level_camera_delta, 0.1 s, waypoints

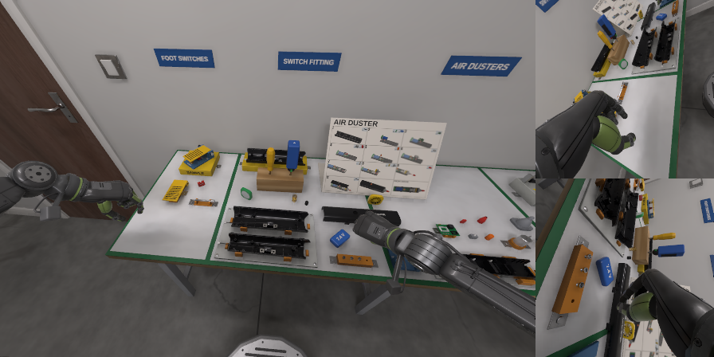R 313 569 338, 36 78 51, -82 0 58, 0, tips 15 41 124, 16 56 126, 7 44 68, -10 41 60, -21 40 55. L -410 496 350, 0 100 0, -81 0 -59, 18, tips 15 -24 124, 15 -70 125, 6 -43 74, -10 -40 66, -22 -39 60. Base. Camera 637, 0 70 71, 100 0 0

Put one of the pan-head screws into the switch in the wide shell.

R521524498511500491500t501506498i501494499m500500500r500500500l500500500 L500500500500501500501t500501500i500501500m500500500r500499500l500500500 B500500500
